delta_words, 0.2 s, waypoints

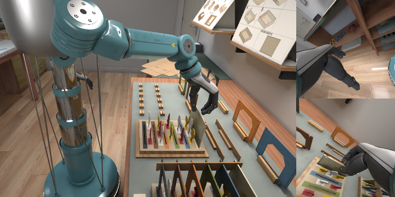R 193 335 544, -5 100 1, 99 5 -12, 15, tips 15 32 125, 21 62 125, 4 61 125. L -413 599 1153, -1 100 -1, -84 -1 -54, 96, tips 15 12 123, 21 -106 124, 4 -106 125. Base. Camera 1317, 3 49 87, 100 -5 0

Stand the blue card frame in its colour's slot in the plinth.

R up 21 open 1t500500500i500499500m500500500 L right 0 B500500500
